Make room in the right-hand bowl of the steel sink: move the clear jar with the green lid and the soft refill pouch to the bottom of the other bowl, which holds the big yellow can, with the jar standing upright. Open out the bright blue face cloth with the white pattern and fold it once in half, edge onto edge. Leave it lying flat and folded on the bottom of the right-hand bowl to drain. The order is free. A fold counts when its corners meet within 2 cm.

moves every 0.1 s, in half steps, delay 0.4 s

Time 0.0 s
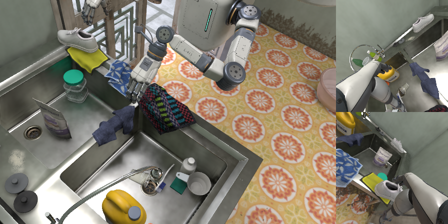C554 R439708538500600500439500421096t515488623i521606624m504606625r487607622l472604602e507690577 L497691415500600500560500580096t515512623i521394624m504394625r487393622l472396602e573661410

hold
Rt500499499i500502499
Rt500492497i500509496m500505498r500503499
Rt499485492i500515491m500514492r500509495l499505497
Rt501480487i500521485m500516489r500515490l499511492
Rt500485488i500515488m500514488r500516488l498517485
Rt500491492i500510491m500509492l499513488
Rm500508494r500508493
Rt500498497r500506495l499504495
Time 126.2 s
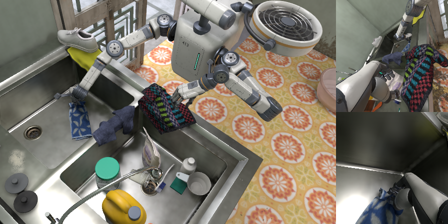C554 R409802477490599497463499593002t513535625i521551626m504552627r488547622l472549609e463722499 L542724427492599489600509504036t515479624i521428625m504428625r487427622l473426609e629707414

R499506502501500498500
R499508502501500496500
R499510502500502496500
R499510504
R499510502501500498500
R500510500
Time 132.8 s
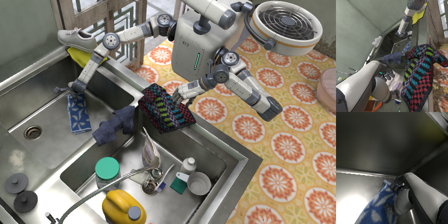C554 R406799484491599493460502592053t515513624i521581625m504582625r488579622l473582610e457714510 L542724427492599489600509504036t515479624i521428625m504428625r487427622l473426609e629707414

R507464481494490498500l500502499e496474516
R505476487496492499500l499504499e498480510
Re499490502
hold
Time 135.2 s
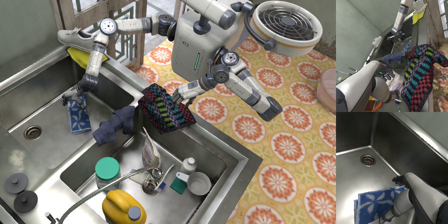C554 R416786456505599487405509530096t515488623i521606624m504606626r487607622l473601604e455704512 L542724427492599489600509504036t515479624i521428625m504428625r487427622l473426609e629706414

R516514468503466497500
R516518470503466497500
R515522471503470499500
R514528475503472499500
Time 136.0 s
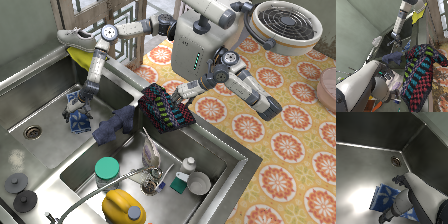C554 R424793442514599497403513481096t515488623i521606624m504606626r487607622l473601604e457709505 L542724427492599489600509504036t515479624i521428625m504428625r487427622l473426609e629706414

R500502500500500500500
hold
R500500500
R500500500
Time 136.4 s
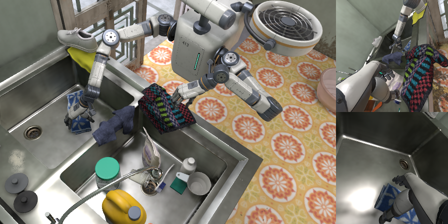C554 R425797440514599500406513470096t515488623i521606624m504606626r487607622l473601604e458711504 L542724427492599489600509504036t515479624i521428625m504428625r487427622l473426609e629706414

R497504501
R495508502e502500494
R494510504
R494508504
R494510504
R494510504502502501500
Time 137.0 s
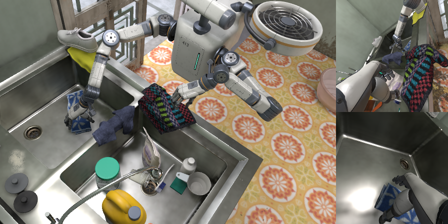C554 R425798440514599500405513470096t515488623i521606624m504606626r487607622l473601604e459711503 L542724427492599489600509504036t515479624i521428625m504428625r487427622l473426609e629706414

R494508504
R494508504
R494510504
R494510504
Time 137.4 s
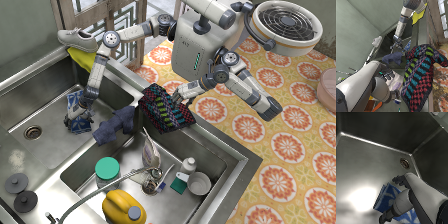C554 R423800441514599500405513471096t515488623i521606624m504606626r487607622l473601604e459713503 L542724427492599489600509504036t515479624i521428625m504428625r487427622l473426609e629706414

R494508504
R495508502
R497510503
R499512502
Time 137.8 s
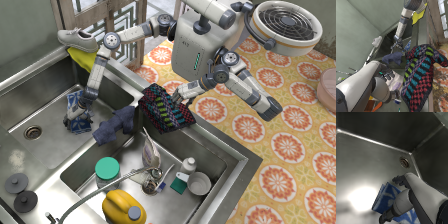C554 R422802442514599500405513471096t515488623i521606624m504606626r487607622l473601604e459714503 L542724427492599489600509504036t515479624i521428625m504428625r487427622l473426609e629706414

R497510501
R498510499
R500512500
R500512500
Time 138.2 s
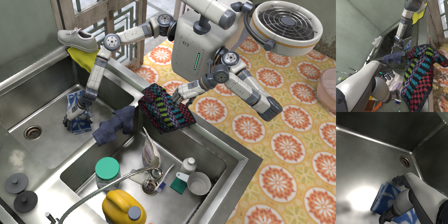C554 R421804443514599500405513471096t515488623i521606624m504606626r487607622l473601604e460716502 L542724427492599489600509504036t515479624i521428625m504428625r487427622l473426609e629706414

R500500500
hold
Rm500501500
hold
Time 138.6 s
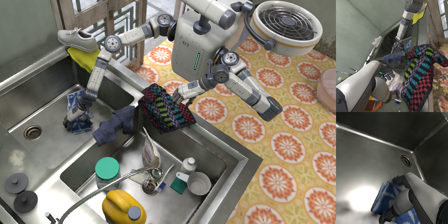C554 R421806442513599500405513471096t515488623i521606624m504605625r487607622l473601604e461717502 L542724427492599489600509504036t515479624i521428625m504428625r487427622l473426609e629706414

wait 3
R502500501
R504500501m500501499
R506500500
R509500499
R509500499m500499500
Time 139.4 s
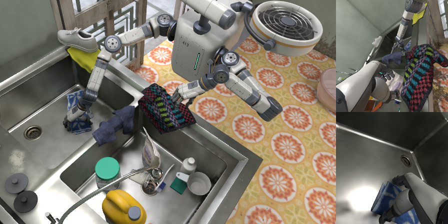C554 R421806442514599500405513471096t515488623i521606624m504606625r487607622l473601604e460717502 L542724427492599489600509504036t515479624i521428625m504428625r487427622l473426609e629706414

R509500499m500499501
R509500499
R509500499
R506500500
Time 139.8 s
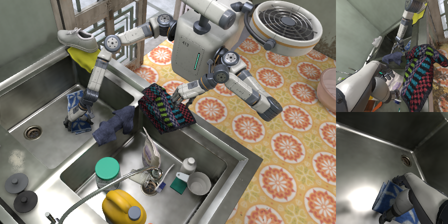C554 R423806442514599500405513471096t515488623i521606624m504607625r487607622l473601604e460717502 L542724427492599489600509504036t515479624i521428625m504428625r487427622l473426609e629706414

R508500501
R509500499
R509500499
R507500498
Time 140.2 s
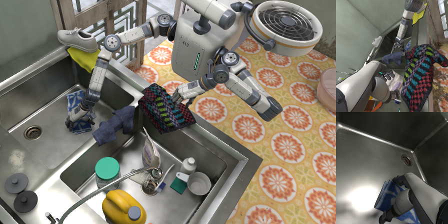C554 R424806442514599500405513471096t515488623i521606624m504606626r487607622l473601604e460716503 L542724427492599489600509504036t515479624i521428625m504428625r487427622l473426609e629706414

R504500500
R503500499
hold
hold
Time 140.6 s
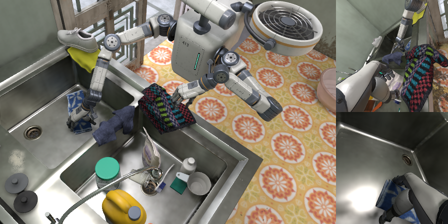C554 R426806442514599500405513471096t515488623i521606624m504606626r487607622l473601604e460716503 L542724427492599489600509504036t515479624i521428625m504428625r487427622l473426609e629706414

R503500499
R504500500
R506500500
R506500500
R506500500
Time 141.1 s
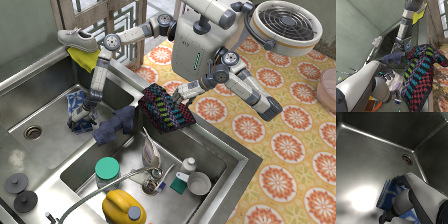C554 R427806442514599500405513471096t515488623i521606624m504606626r487607622l473601604e460716503 L542724427492599489600509504036t515479624i521428625m504428625r487427622l473426609e629706414

R506500500
R506500500
R504500500
hold
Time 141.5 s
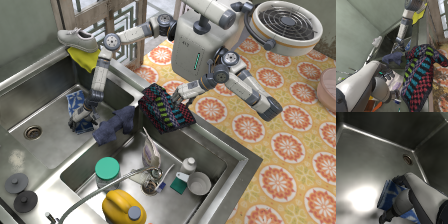C554 R428806442514599500405513471096t515488623i521606624m504606626r487607622l473601604e459715503 L542724427492599489600509504036t515479624i521428625m504428625r487427622l473426609e629706414

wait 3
R496498499
R493494497
R493488495
R493478497
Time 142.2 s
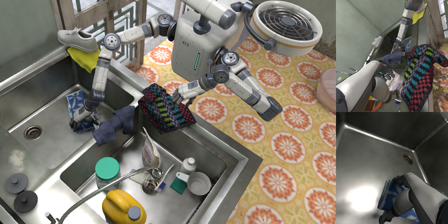C554 R429806442514599500405513471096t515488623i521606624m504606626r487607622l473601604e459715503 L542724427492599489600509504036t515479624i521428625m504428625r487427622l473426609e629706414

R492470499
R494462500500502500500
R494454500500504500500
R492448505496510500500e489464513
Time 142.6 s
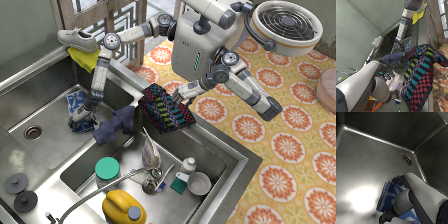C554 R428803441514599500405513471096t515488623i521606624m504606626r487607622l473601604e459714503 L542724427492599489600509504036t515479624i521428625m504428625r487427622l473426609e629706414

R488442510493518502500
R486438516492524504500
R486434516490526503500
R485434518490526503500
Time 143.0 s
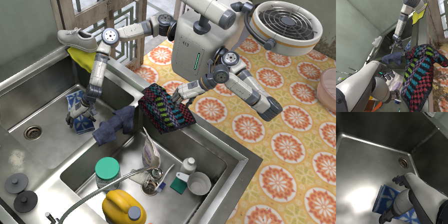C554 R426794441513599498404512475096t515488623i521606624m504606626r487607622l473601604e457708506 L542724427492599489600509504036t515479624i521428625m504428625r487427622l473426609e629706414

R485436518490526503500
R488450515492522504500
R492466510495516502500
R496484505
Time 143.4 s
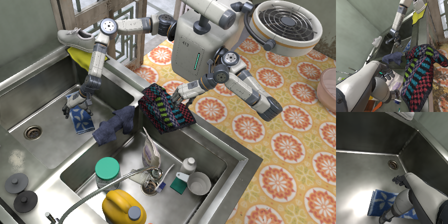C554 R423779445510599489401509492096t515488623i521606624m504606626r487607622l473601604e455701513 L542724427492599489600509504036t515479624i521428625m504428625r487427622l473426609e629706414

hold
hold
R498504506500506500500
R496508511500512500500
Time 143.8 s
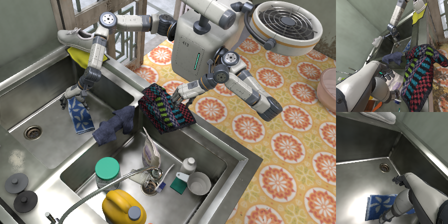C554 R421771447506599484400507504096t515488623i521606624m504606626r487607622l473601604e454698517 L542724427492599489600509504036t515479624i521428625m504428625r487427622l473426609e629706414

R490512520500522500500e501500492
R486516527502530501500
R484518530502534501500
R485522535502536501500
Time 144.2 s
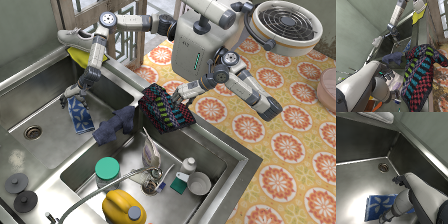C554 R420772448506599484401507509096t515488623i521606624m504606626r487607622l473601604e454698517 L542724427492599489600509504036t515479624i521428625m504428625r487427622l473426609e629706414

R484520532501538503500
R484522532504538501500
R483522534502538501500
R483526534502536501500
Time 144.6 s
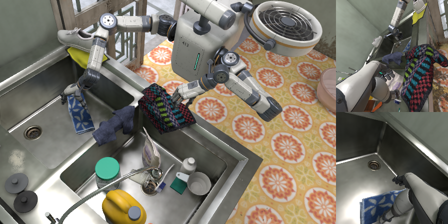C554 R417776455501599484406506533096t515488623i521606624m504606626r487607622l473601604e454699515 L542724427492599489600509504036t515479624i521428625m504428625r487427622l473426609e629707414

R480532531504536501500
R476538530504538500500
R476540530504536500500
R477538528504532500500
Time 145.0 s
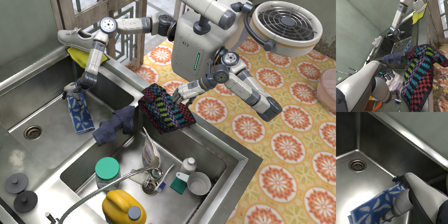C554 R413781462496599486419505558096t515488623i521606624m504606626r487607622l473601604e455703512 L542724427492599489600509504036t515479624i521428625m504428625r487427622l473426609e629707414

R482530521503524499500
R489520513502516501500
R495510507
R500502500500502500500
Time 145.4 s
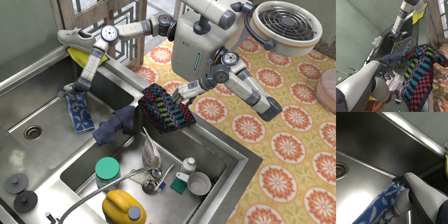C554 R407789468493599491437503578096t515488623i521606624m504606626r487607622l473601604e458711506 L542724427492599489600509504036t515479624i521428625m504428625r487427622l473426609e629707414

hold
R500500500
hold
R500506504502500501500
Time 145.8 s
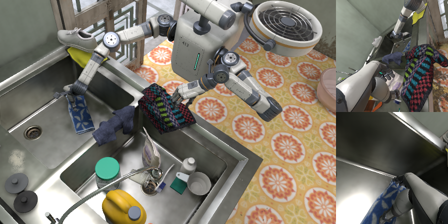C554 R406792470493599492443502582096t515488623i521606624m504606626r487607622l473601604e459714503 L542724427492599489600509504036t515479624i521428625m504428625r487427622l473426609e629707414

R501512509503500499500
R503520514503500497500e503504497
R504526518505500498500
R504528518
R503526516503500499500
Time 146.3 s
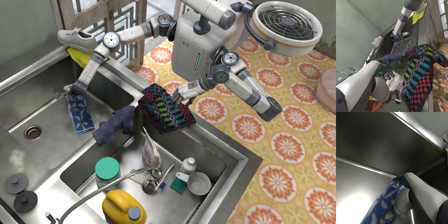C554 R406793471493600494443501582096t515488623i521606624m504606626r487607622l473601604e459715503 L542724427492599489600509504036t515479624i521428625m504428625r487427622l473426609e629707414

R500522513503500499500
R500518506
R500518504
R498518506
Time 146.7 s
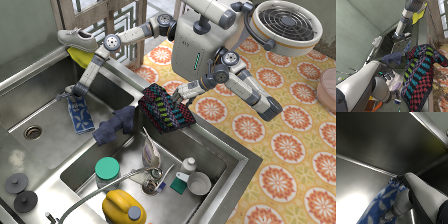C554 R407799475494600496443500582096t515488623i521606624m504606626r487607622l473601604e460717503 L542724427492599489600509504036t515479624i521428625m504428625r487427622l473426609e629706414

R498516506
R498514506
R497512503
R499510504
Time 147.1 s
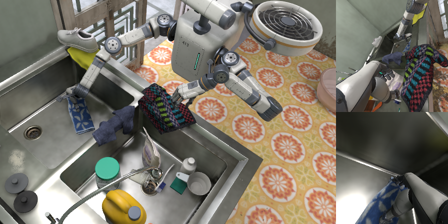C554 R407803477495600497443500582096t515488623i521606624m504606626r487607622l473601604e461720502 L542724427492599489600509504036t515479624i521428625m504428625r487427622l473426609e629706414

hold
R499502504
hold
hold
